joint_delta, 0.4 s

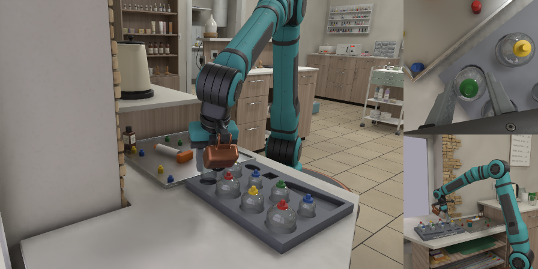R joints -38 14 103 -12 78 -36, 595 367 789, -6 -30 -95, -98 21 0, 41. Camera 903 1016 1096, -38 -87 -30, -92 40 2

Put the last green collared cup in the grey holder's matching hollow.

R501505510499486502490
